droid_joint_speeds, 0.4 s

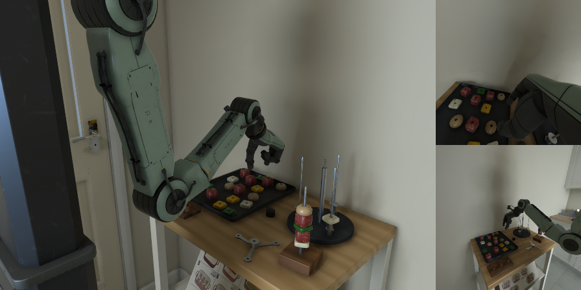R joints -6 4 115 3 -79 28, 605 104 150, 8 34 -94, 97 -25 -1, 27, tips 19 24 149, 20 88 150, 8 52 90, -13 48 79. Torso joints 791. Base. Camera -253 -614 584, 65 69 -32, 73 -69 -1

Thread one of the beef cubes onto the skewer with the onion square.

[-0.45, 0.00, -0.46, -0.34, 0.45, 0.43, 0.76, 0.000, 0.000, 0.000, 0.000, 0.000, 0.000, 0.000, 0.000, 0.000, 0.000, 0.000, 0.000, 0.000, 0.000, 0.000, 0.000]
